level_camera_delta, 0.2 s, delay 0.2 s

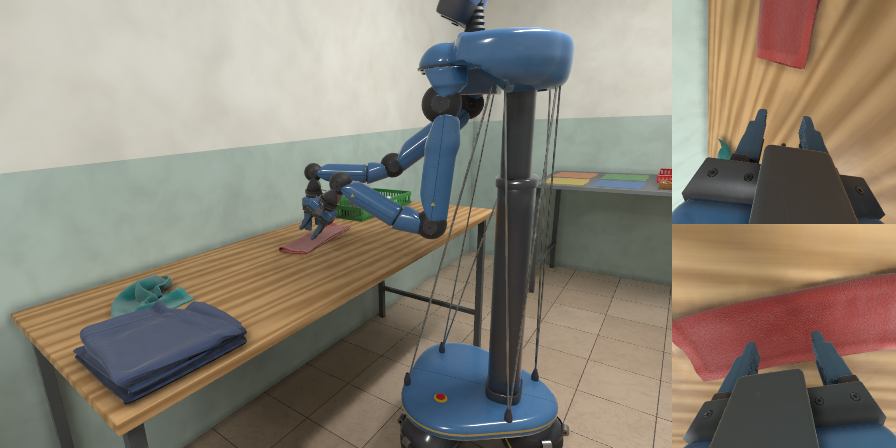R -118 437 1652, -7 100 5, 46 -1 89, 71. L -117 390 1388, -54 79 29, 70 61 -36, 45. Base. Camera 505, -1 26 97, 100 5 0

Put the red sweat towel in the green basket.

R502508501500500500500 L500501500 B500500500
